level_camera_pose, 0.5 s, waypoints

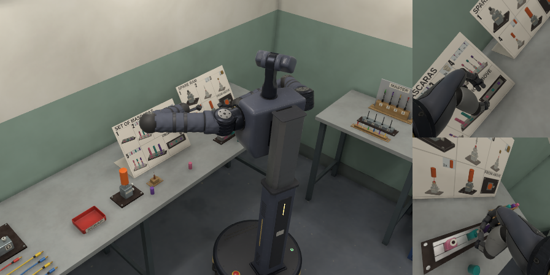R 154 1402 2083, -7 100 1, 1 -1 100, 1, tips 17 34 106, 19 57 108, 7 44 67, -10 41 59, -22 41 53. L -150 1324 1889, 1 100 0, 45 0 -89, 31, tips 15 -24 125, 24 -70 125, 7 -70 125, -10 -41 66, -22 -39 60. Base. Camera 1494, 0 59 81, 100 0 0
R538850771493600501501499600001t500500500i500500500m500500500r500500500l500500500 L462831722501600500545500411031t500500500i500500500m500500500r500500500l500500500 B500500500

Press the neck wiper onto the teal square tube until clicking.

R539851771491600501501499600000t500501499i500498499l501499501 Lt499500500r500500499
